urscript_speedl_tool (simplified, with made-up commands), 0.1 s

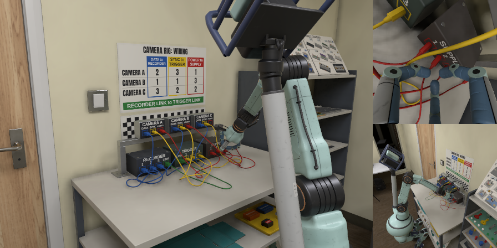R 184 384 1329, -33 76 55, 56 -31 77, 18, tips 0 -17 133, 14 9 132, -15 9 132. Base. Camera 1296, 0 20 98, 100 0 0

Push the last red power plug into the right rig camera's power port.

speedl(in_tool([0.077, 0.048, -0.163, 0.00, -0.10, 0.07]), a=5)
rq_move(221)
set_thumb([0.000, 0.000, 0.000])
set_index([0.000, 0.000, 0.000])
set_middle([0.000, 0.000, 0.000])
set_base([0.000, 0.000, 0.00])
